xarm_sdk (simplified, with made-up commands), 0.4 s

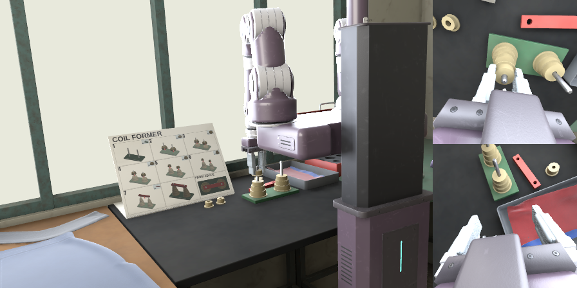R 338 -165 148, 6 68 -73, 99 -11 -2, 93. L 337 88 109, 1 0 -100, 8 -100 0, 33. Base. Camera -832 747 460, 90 -39 -18, -41 -91 -7
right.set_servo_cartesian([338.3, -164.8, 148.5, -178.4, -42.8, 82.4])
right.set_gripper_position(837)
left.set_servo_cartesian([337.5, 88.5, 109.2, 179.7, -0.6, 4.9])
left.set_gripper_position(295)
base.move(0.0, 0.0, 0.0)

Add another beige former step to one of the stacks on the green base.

right.set_servo_cartesian([338.5, -164.7, 148.4, -178.4, -42.7, 82.4])
left.set_servo_cartesian([337.3, 88.5, 98.6, 179.7, -0.6, 4.9])
left.set_gripper_position(207)
